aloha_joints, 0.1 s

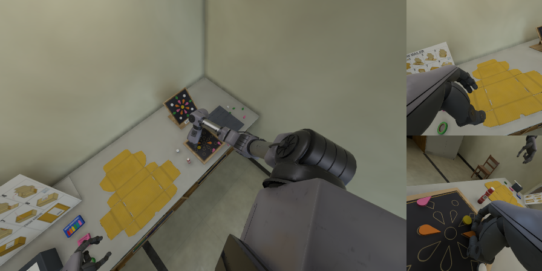R joints 11 21 73 56 -92 -102, 403 -334 793, 0 0 -100, -8 100 0, 5, tips 15 31 109, 22 55 110, 5 45 62, -12 43 55, -28 40 51. L joints -4 31 125 45 -75 16, 440 281 1013, -7 -34 -94, -98 18 1, 50, tips 15 -14 124, 23 -79 125, 5 -79 125, -11 -41 66, -27 -38 59. Torso joints 569. Base. Head -60 65. Camera 190 -53 1660, 21 -37 -90, -87 -50 0
[-0.078, 0.543, 2.174, 0.793, -1.311, 0.284, 0.52, 0.015, -0.014, 0.124, 0.023, -0.079, 0.125, 0.005, -0.079, 0.125, -0.011, -0.041, 0.066, -0.027, -0.038, 0.059, 0.193, 0.359, 1.268, 0.986, -1.604, -1.772, 0.05, 0.015, 0.031, 0.109, 0.022, 0.055, 0.110, 0.005, 0.045, 0.062, -0.012, 0.043, 0.055, -0.028, 0.040, 0.051, 0.569, 0.000, 0.000, 0.000, -1.050, 1.130]

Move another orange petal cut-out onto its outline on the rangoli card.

[-0.079, 0.546, 2.175, 0.795, -1.311, 0.287, 0.52, 0.015, -0.014, 0.124, 0.023, -0.078, 0.125, 0.005, -0.080, 0.125, -0.012, -0.040, 0.065, -0.027, -0.038, 0.059, 0.192, 0.358, 1.264, 0.985, -1.600, -1.774, 0.01, 0.015, 0.032, 0.109, 0.022, 0.054, 0.110, 0.005, 0.045, 0.062, -0.012, 0.043, 0.056, -0.027, 0.040, 0.051, 0.568, 0.000, 0.000, 0.000, -1.050, 1.130]
